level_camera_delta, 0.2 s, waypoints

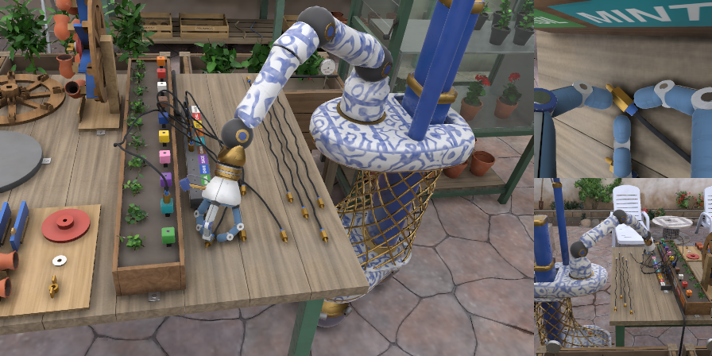R -60 796 740, -18 81 -55, 23 58 78, 24, tips 0 -20 133, 18 10 133, -18 9 132. Base. Camera 805, 6 63 77, 100 -9 0

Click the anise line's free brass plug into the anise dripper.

R500501500500500500491t500504500i495498500m504499501 B500499500
